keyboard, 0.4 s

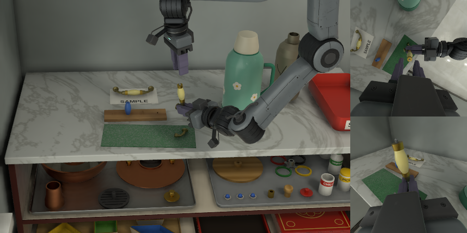R 54 937 1581, -62 24 74, 73 -17 66, 7. L 43 790 1574, 13 99 8, 44 2 -90, 28. Base. Camera 1043, 2 52 85, 100 -3 0

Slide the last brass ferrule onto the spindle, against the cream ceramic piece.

R> a3 s16 k3 q2 j2 x7 L> d2 r17 w2 k3 j4
